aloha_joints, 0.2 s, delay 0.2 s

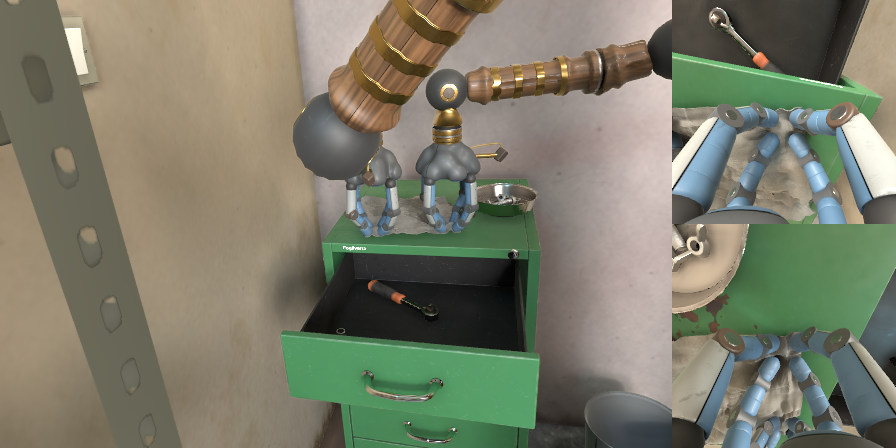R joints 20 50 -86 82 50 -88 -45, 648 26 869, 0 0 -100, -28 96 0, 24, tips 0 -21 179, 22 0 179, 0 22 179, -21 0 179. L joints 33 44 -73 77 41 -92 -39, 726 167 868, 0 0 -100, -28 96 0, 25, tips 0 23 178, 23 0 178, 0 -22 179, -22 0 179. Torso joints 503. Camera -195 620 1297, 86 -34 -38, -40 -91 -10
[0.583, 0.766, -1.269, 1.351, 0.720, -1.612, -0.673, 0.13, 0.000, 0.023, 0.178, 0.023, 0.000, 0.178, 0.000, -0.022, 0.179, -0.022, 0.000, 0.179, 0.350, 0.874, -1.504, 1.434, 0.864, -1.532, -0.778, 0.12, 0.000, -0.021, 0.179, 0.022, 0.000, 0.179, 0.000, 0.022, 0.179, -0.021, 0.000, 0.179, 0.503]

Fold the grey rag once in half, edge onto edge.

[0.579, 0.760, -1.270, 1.355, 0.717, -1.613, -0.664, 0.06, 0.000, 0.016, 0.179, 0.017, 0.000, 0.179, 0.000, -0.015, 0.180, -0.016, 0.000, 0.179, 0.333, 0.875, -1.497, 1.417, 0.866, -1.527, -0.780, 0.05, 0.000, -0.013, 0.179, 0.015, 0.000, 0.179, 0.000, 0.016, 0.178, -0.013, 0.000, 0.179, 0.503]
